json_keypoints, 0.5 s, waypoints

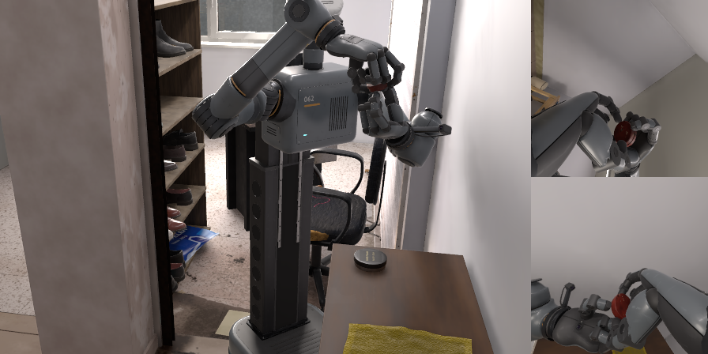R 626 -249 1380, 24 27 -93, 91 26 31, 21, tips 18 20 108, 26 71 110, 6 44 71, -13 40 64. L 619 -252 1385, -19 -32 93, -40 89 23, 19, tips 16 -22 109, 26 -69 110, 6 -45 64, -14 -43 56. Camera 1450 -1014 1631, -79 48 -37, 51 86 1
{"right": {"points": [597.3, -281.0, 1492.3, 607.8, -254.2, 1374.0, 645.0, -243.6, 1386.7], "thumb": [17.5, 20.2, 108.2], "index": [26.2, 71.2, 109.9], "middle": [5.6, 43.7, 71.1], "ring": [-13.2, 40.2, 63.8]}, "left": {"points": [641.6, -213.4, 1274.0, 611.0, -234.9, 1389.6, 626.5, -269.2, 1380.9], "thumb": [15.8, -21.8, 109.2], "index": [25.9, -68.8, 109.6], "middle": [5.6, -45.0, 63.7], "ring": [-13.5, -42.7, 56.5]}}

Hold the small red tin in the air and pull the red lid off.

{"right": {"points": [589.9, -249.7, 1489.9, 609.6, -233.2, 1372.0, 632.8, -225.7, 1379.7], "thumb": [17.9, 23.1, 107.5], "index": [26.1, 68.1, 108.9], "middle": [5.6, 43.7, 71.2], "ring": [-13.3, 40.2, 63.9]}, "left": {"points": [638.9, -205.1, 1265.2, 609.0, -220.6, 1381.0, 618.5, -241.9, 1378.2], "thumb": [21.2, -45.9, 98.1], "index": [24.5, -47.5, 97.1], "middle": [5.6, -45.0, 63.6], "ring": [-13.5, -42.8, 56.4]}}
